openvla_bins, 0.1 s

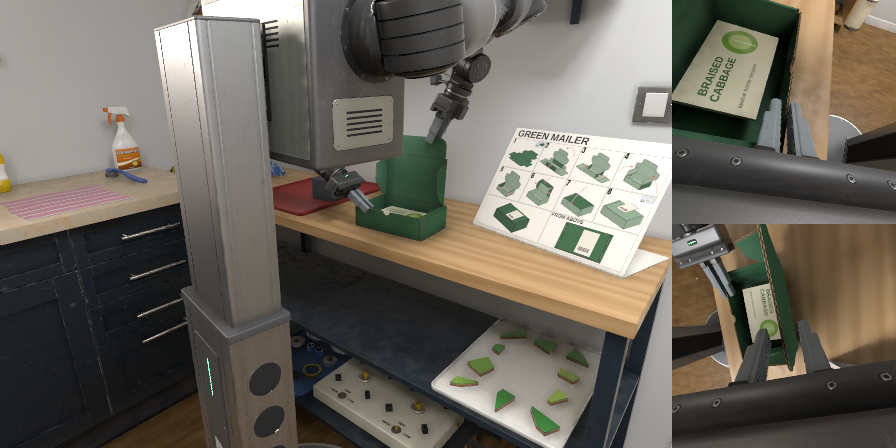R 271 -239 1214, -34 79 50, 65 -19 74, 32. L 88 -47 1241, 64 70 -32, -65 26 -72, 9. Base. Camera 429, -3 -94 -33

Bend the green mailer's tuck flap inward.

128 128 128 128 128 128 0 128 128 128 128 128 128 0 128 128 128
